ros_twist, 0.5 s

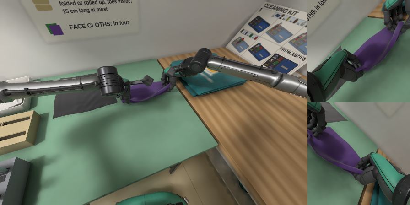R 589 -168 815, 0 6 -100, 92 38 2, 14, tips 15 33 124, 21 62 125, 4 62 124, -13 58 122, -28 60 109. L 539 22 815, 2 -5 -100, -100 2 -2, 12, tips 15 -35 124, 21 -61 125, 4 -64 125, -12 -58 122, -27 -59 109. Base. Head -10 38. Camera 173 -15 1218, 63 -14 -76, -17 -98 4

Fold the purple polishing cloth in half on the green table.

right_twist: {linear: {x: 0.003, y: 0.002, z: 0.010}, angular: {x: 0.00, y: 0.00, z: 0.00}}
right_gripper: {position: 0.000}
right_thumb: {thumb_x: 0.003, thumb_y: 0.039, thumb_z: -0.013}
right_index: {index_x: -0.001, index_y: -0.020, index_z: -0.006}
right_middle: {middle_x: 0.000, middle_y: -0.012, middle_z: -0.003}
right_ring: {ring_x: 0.000, ring_y: -0.002, ring_z: 0.000}
right_little: {little_x: 0.000, little_y: -0.002, little_z: 0.000}
left_twist: {linear: {x: 0.003, y: 0.000, z: 0.004}, angular: {x: 0.00, y: 0.00, z: 0.00}}
left_gripper: {position: 0.009}
left_thumb: {thumb_x: 0.001, thumb_y: -0.010, thumb_z: -0.003}
left_index: {index_x: 0.000, index_y: 0.003, index_z: -0.002}
left_middle: {middle_x: 0.000, middle_y: 0.001, middle_z: -0.001}
left_ring: {ring_x: -0.001, ring_y: 0.000, ring_z: 0.000}
left_little: {little_x: -0.001, little_y: -0.001, little_z: 0.000}
cmd_vel: {linear: {x: 0.000, y: 0.000}, angular: {z: 0.000}}
head: {pan: 0.00, tilt: 0.00}
